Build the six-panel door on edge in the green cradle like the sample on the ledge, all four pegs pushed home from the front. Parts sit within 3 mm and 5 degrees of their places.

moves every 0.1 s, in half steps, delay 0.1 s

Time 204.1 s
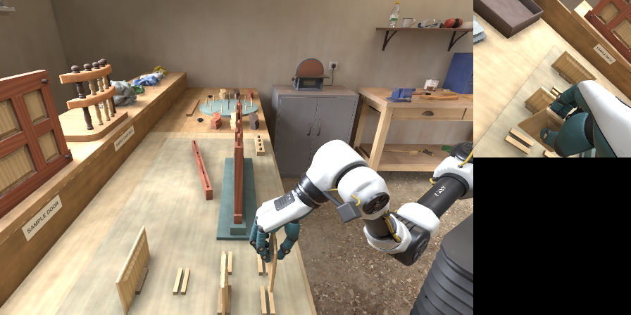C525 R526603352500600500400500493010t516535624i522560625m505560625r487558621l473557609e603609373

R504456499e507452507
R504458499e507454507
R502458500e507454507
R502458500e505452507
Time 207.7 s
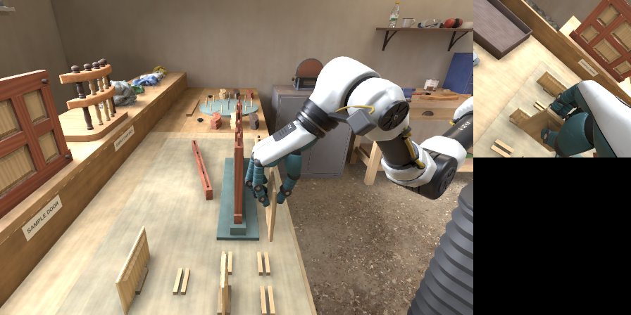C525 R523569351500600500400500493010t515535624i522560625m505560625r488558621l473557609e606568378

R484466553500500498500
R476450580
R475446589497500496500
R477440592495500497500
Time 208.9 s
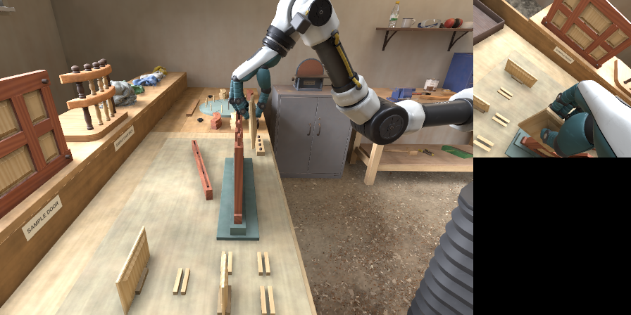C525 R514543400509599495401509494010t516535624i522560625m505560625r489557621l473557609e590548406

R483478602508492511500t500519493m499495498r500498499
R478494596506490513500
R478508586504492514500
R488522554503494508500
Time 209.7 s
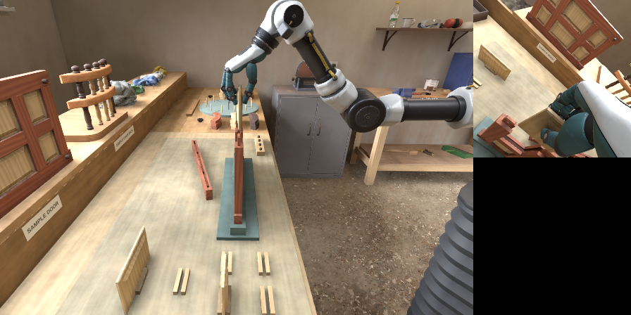C525 R507544429500600501401500486010t515535624i522560625m503560625r488558621l473557609e588549425

hold
hold
hold
R504496497
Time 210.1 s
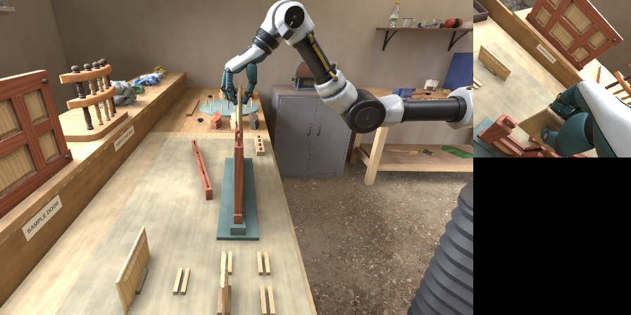C525 R507544429500600501401500486010t515535624i522560625m503560625r488558621l473557609e589549425

R504500497
R504502497502500500500
R504506497
R504506497
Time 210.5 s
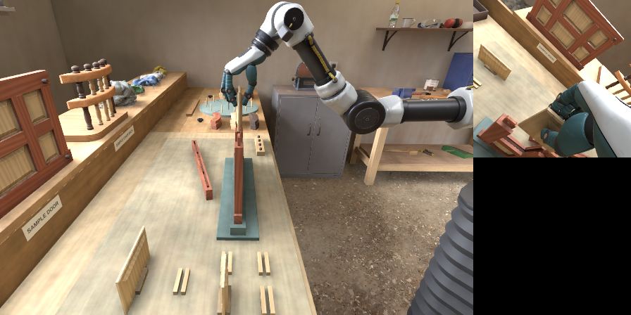C525 R507546429500600501401500486010t515535624i522560625m503560625r488558621l473557609e589550425

R504508499
R504508501
R506508499
R506506499
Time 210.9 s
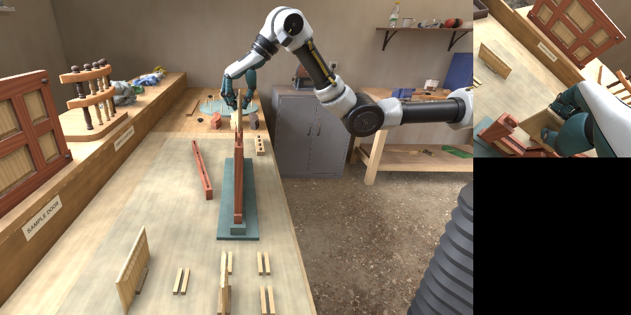C525 R507548429500600502401500486010t515535624i522560625m503560625r488558621l473557609e589552426

R504508499
R504508499
R504508497
R504506499
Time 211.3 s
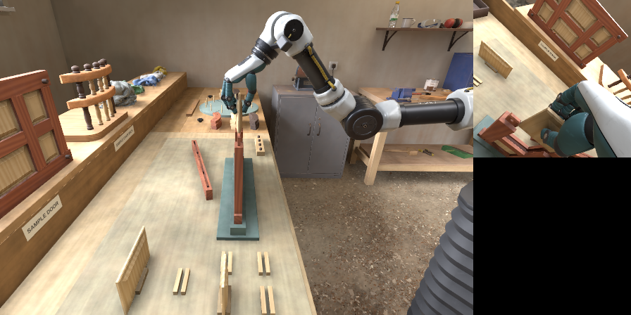C525 R507551429500600502401500486010t515535624i522560625m503560625r488558621l473557609e589555427

R504508499
R504506499
R504506499
R504506499
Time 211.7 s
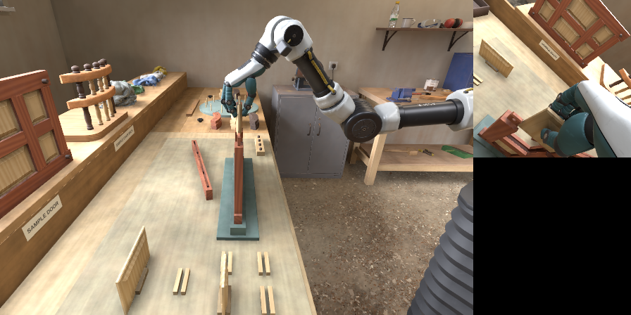C525 R507553429500600502401500486010t515535624i522560625m503560625r488558621l473557609e590557428

R504508499
R504508499
R504506499
R506504499
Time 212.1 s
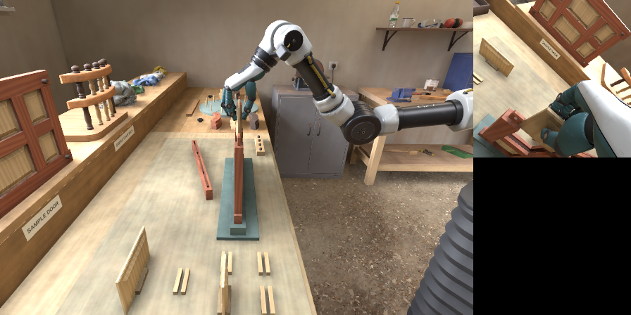C525 R507555429500600502401500486010t515535624i522560625m503560625r488558621l473557609e590559429

hold
hold
hold
R504516497
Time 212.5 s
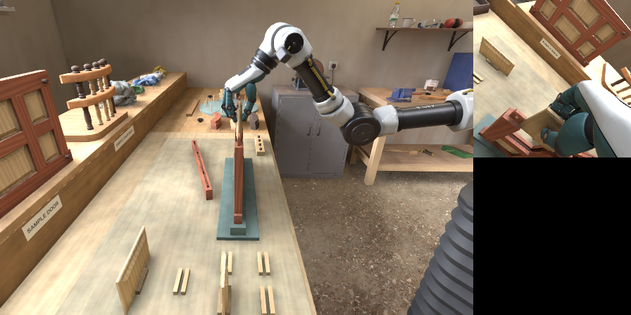C525 R507556429500600502401500486010t515535624i522560625m503560625r488558621l473557609e590560429

R504540497
R504554499
R504554501
R504554499
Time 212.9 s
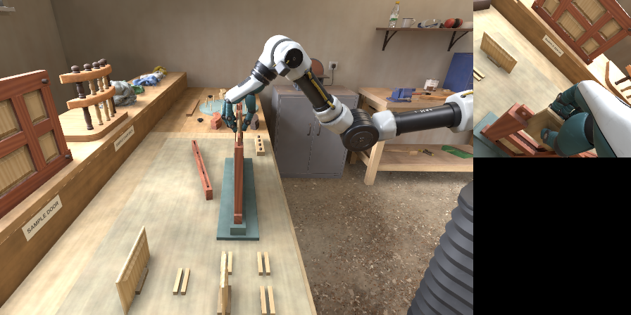C525 R507565429500600502401500486010t515535624i522560625m503560625r488558621l473557609e592566432

R504552497t499519493m501495498
R504544497
R504536499
R504520499
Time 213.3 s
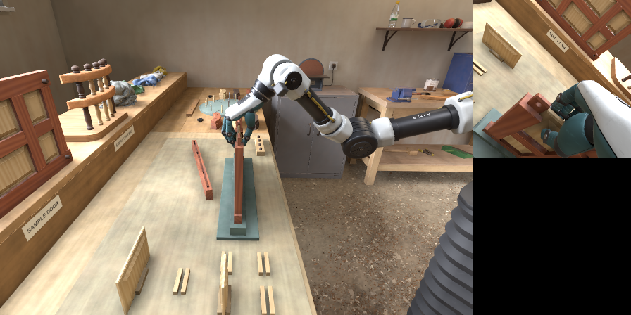C525 R507576428500600502401500486010t515535624i522560625m504560625r488558621l473557609e595573437

hold
hold
R504496499500498500500
hold
Rt500510497i499494498m500497499r500499500
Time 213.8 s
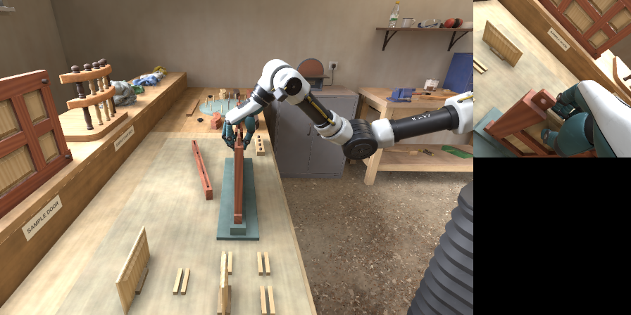C525 R507578429500600502401500486010t515535624i522560625m504560625r488558621l473557609e596575438

Rt499500500i500499500m500499500r500500501
Rt500498500i500502500m500502500r500502500l500502500
Rt500496500i500504500m500504500r500504500l500505500
Rt500494500i500507500m500507500r500508500l500512500
